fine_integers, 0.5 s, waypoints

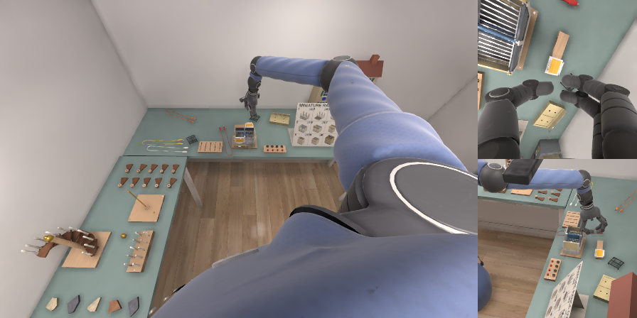R 962 -602 180, 24 -10 -97, 95 -17 26, 11, tips 0 -18 158, 15 16 160, -15 16 160. Base. Camera 124 -46 938, 53 -29 -80, -49 -87 0
96177,-60235,18036,22318,18563,1851,1089,0,-1754,15832,1517,1609,16013,-1517,1560,16045,0,0,0

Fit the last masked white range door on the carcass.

97229,-61208,2558,25094,15436,1838,1118,0,-1763,15827,1517,1655,16008,-1517,1483,16031,-11,15,-1
